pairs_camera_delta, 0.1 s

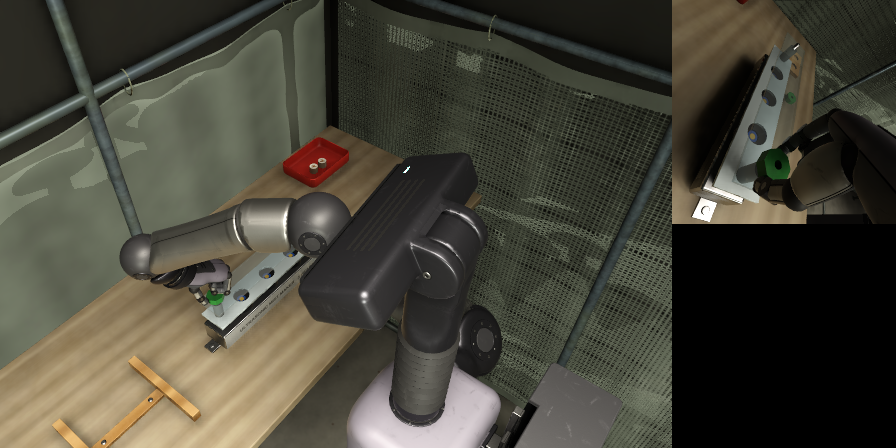R -220 129 1075, 1 71 70, 83 -39 39, 16, tips 14 19 105, 12 59 106, 5 37 53, -8 36 47. Base. Camera 977, -1 -71 -71

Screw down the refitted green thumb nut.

position x=+0 y=-1 z=+0 rotation rx=+0.2 ry=-22.4 rz=-22.3 grip=+4 thumb thumb_x=+0 thumb_y=-4 thumb_z=+0 index index_x=+0 index_y=+2 index_z=+0 middle middle_x=+0 middle_y=+0 middle_z=+0 | base forward=+0 left=+0 turn_left=+0.0
